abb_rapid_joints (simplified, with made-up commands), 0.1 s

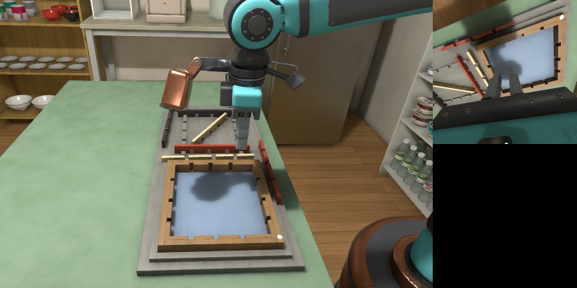R joints -22 3 98 1 78 7, 641 238 939, -1 1 -100, -26 96 1, 16. Camera 544 765 1264, 23 -81 -53, -96 -29 4
MoveAbsJ [-22.1,3.2,98.4,0.5,78.3,6.8], v10, fine, tool0;
g_MoveTo 16.0;

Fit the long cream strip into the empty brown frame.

MoveAbsJ [-16.5,7.5,97.0,0.0,75.2,-3.4], v400, fine, tool0;
